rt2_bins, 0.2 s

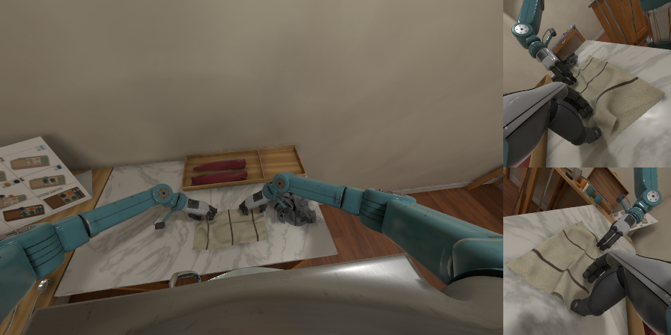R 381 -55 857, 0 2 -100, 1 100 2, 48, tips 15 14 124, 21 77 126, 4 77 125. L 380 152 856, 0 -2 -100, 1 100 -2, 31, tips 16 -23 124, 21 -69 125, 4 -70 125. Base. Camera 96 -9 1542, 60 -8 -79, -13 -99 0

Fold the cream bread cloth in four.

0 128 128 133 126 128 128 120 128 127 128 128 128 128 128 129 128 128 128 132 130 128 128 152 128 132 128 128 124 128 128 124 128 128 128 128
